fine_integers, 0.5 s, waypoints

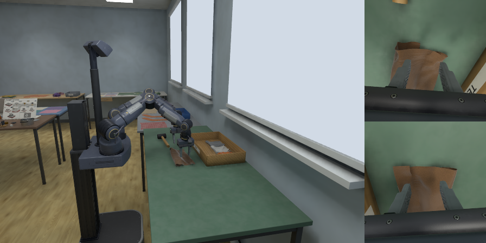R 554 -181 80, -1 13 -99, -98 -17 -1, 50. L 551 94 80, 1 -12 -99, 98 18 -1, 50. Base. Camera 260 -1587 688, 19 95 -25, 98 -19 0
55427,-18104,7983,-23331,19589,1450,5022,55081,9436,7984,19563,23373,-1328,4961,0,0,0

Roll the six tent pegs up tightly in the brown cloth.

54814,-18220,7433,-27820,13734,930,4722,54183,9547,7352,13624,27691,-541,4661,4,3,1
